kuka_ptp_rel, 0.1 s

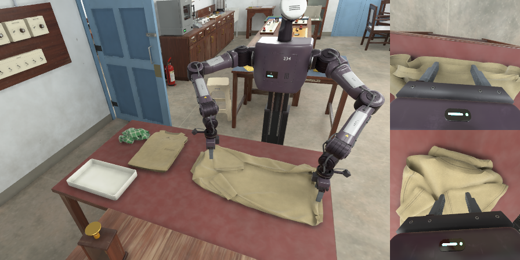R joints 82 47 -105 86 -69 -4 19, 503 -267 97, 0 0 -100, -94 -34 0, 50. L joints 60 43 -84 69 -68 -14 25, 513 291 15, 0 0 -100, 100 6 0, 79. Torso joints 821. Base. Camera 1441 125 932, -74 -38 -55, -41 91 -7

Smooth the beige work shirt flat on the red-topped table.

L: PTP_REL {A1 0.20, A2 0.48, A3 0.00, A4 0.07, A5 -0.20, A6 0.22, A7 -0.70}
